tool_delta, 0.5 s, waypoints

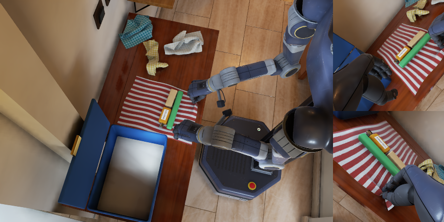R 155 1218 544, 1 100 0, -100 1 7, 0, tips 14 42 125, 22 52 126, 2 48 125, -12 47 121, -27 49 110. L 108 1099 345, -1 100 1, 84 1 -54, 36, tips 15 -22 124, 21 -72 126, 4 -72 125, -13 -73 122, -27 -75 109. Base. Camera 1233, 2 93 37, 100 -2 0

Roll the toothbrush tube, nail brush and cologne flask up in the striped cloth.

R500499503501505495500t505533483i497479490m502491495r500500500l500500500 L511496514500500495502t500500500i500499500m500499500r500499500l500499500 B500500500
